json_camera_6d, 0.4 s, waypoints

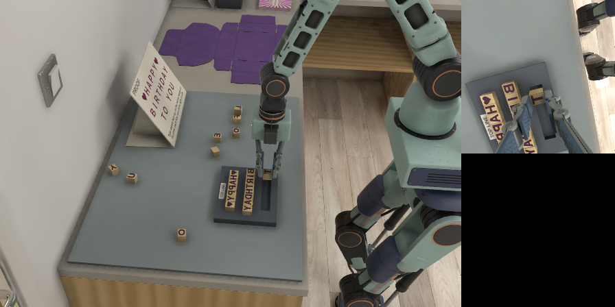R 100 43 1354, -1 76 65, 100 6 -6, 23. Base. Camera 1793, 1 -76 -65
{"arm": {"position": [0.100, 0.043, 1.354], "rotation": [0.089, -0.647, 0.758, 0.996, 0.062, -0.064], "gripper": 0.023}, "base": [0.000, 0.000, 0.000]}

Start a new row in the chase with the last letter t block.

{"arm": {"position": [0.100, 0.049, 1.361], "rotation": [0.087, -0.647, 0.758, 0.996, 0.060, -0.063], "gripper": 0.014}, "base": [0.000, 0.000, 0.000]}
